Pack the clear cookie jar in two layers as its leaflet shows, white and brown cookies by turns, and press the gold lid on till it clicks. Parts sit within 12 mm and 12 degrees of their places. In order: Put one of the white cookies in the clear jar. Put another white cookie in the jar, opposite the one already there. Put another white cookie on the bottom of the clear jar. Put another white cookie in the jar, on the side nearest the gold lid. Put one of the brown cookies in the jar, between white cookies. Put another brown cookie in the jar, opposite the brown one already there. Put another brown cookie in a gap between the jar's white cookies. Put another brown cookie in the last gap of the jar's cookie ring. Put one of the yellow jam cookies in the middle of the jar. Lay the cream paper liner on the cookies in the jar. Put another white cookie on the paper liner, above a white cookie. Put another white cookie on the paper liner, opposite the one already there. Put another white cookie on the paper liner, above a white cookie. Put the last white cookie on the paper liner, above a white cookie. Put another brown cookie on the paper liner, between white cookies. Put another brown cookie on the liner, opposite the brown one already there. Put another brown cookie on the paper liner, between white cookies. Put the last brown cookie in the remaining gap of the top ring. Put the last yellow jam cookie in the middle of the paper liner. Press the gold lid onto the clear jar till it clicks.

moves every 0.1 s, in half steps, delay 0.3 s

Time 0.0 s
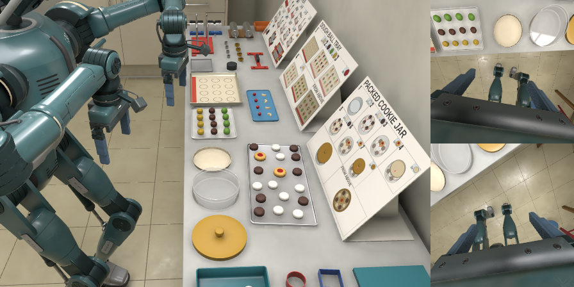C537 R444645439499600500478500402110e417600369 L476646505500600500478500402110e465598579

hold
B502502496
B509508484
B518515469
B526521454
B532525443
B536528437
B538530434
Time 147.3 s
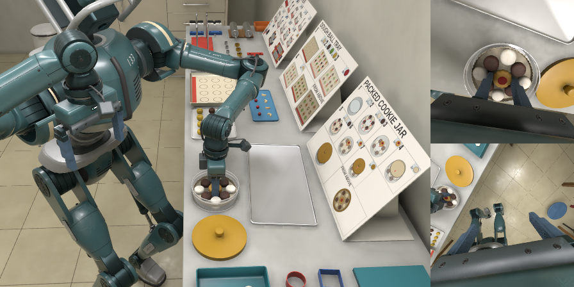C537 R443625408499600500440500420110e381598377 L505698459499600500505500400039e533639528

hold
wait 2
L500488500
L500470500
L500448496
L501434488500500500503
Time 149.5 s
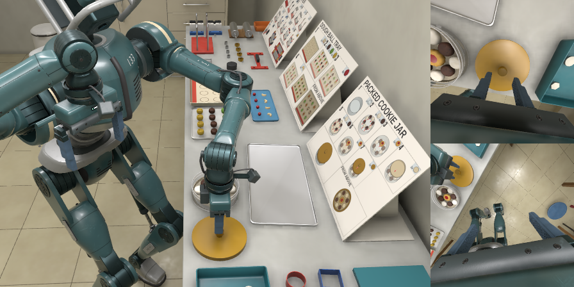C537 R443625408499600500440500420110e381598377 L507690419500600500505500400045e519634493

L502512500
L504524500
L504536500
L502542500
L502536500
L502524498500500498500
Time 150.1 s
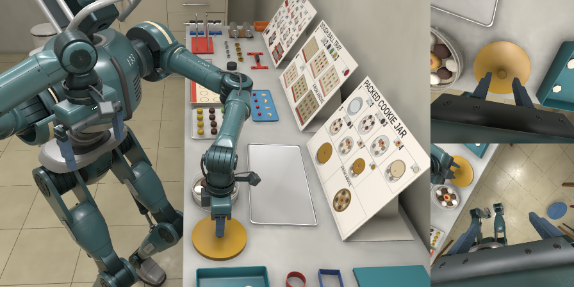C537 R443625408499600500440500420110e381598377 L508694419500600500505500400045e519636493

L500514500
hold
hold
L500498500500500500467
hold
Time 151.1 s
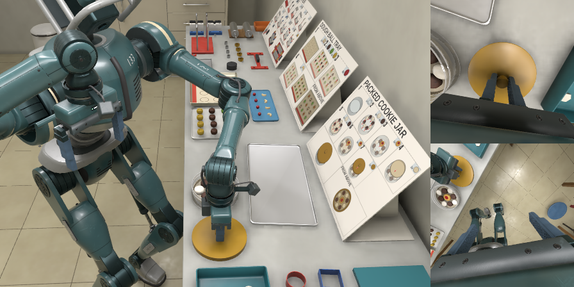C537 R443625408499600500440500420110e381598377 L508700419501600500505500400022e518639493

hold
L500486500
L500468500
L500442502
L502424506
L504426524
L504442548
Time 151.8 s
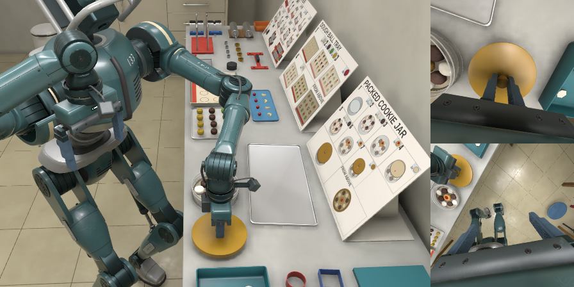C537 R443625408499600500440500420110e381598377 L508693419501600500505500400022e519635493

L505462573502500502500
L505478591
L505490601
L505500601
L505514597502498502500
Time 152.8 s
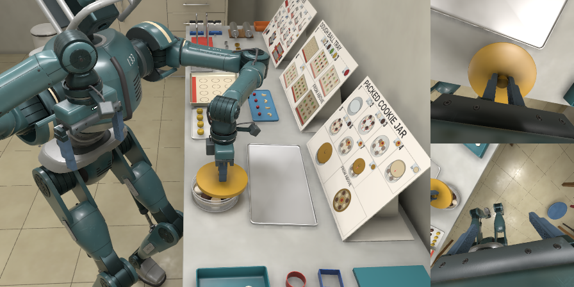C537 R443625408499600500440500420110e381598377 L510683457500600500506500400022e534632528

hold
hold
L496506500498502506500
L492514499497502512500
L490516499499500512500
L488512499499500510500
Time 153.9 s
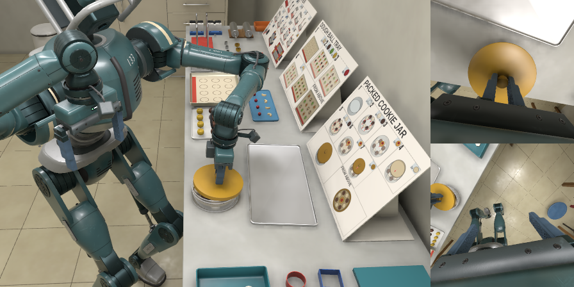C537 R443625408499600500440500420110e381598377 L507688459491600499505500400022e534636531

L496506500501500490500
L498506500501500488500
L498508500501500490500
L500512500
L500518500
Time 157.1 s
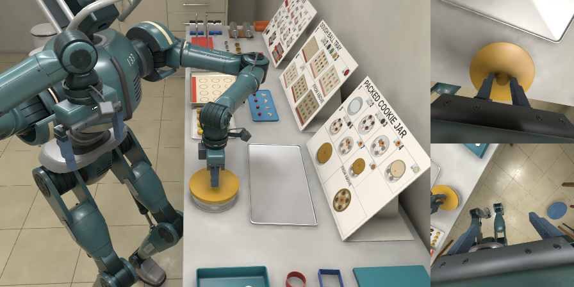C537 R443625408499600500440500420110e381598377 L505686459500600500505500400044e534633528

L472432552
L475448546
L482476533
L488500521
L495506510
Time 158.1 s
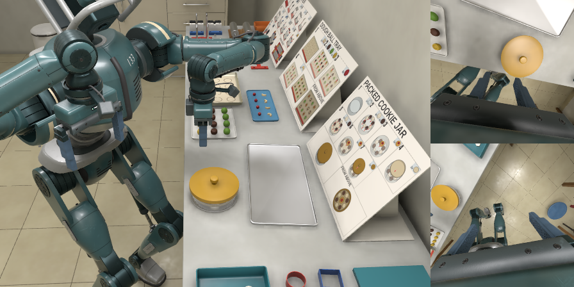C537 R443625408499600500440500420110e381598377 L496664474500600500505500400050e535622536

hold
hold
hold
hold
hold
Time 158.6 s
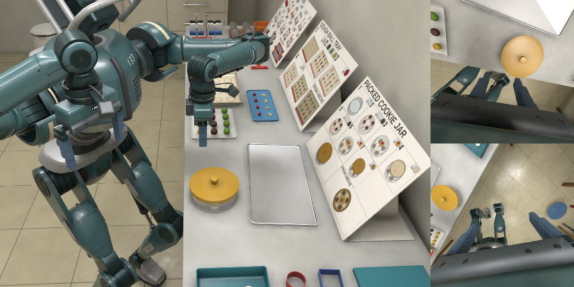C537 R443625408499600500440500420110e381598377 L496664474500600500505500400050e535622536

hold
hold
hold
hold
hold
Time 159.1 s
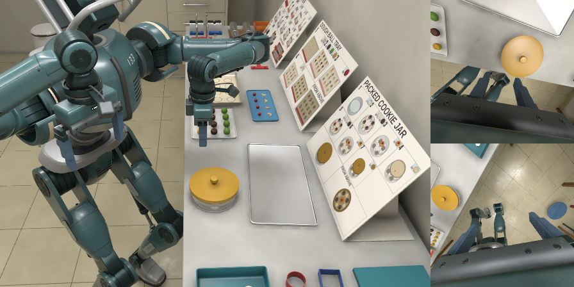C537 R443625408499600500440500420110e381598377 L496664474500600500505500400050e535622536

done
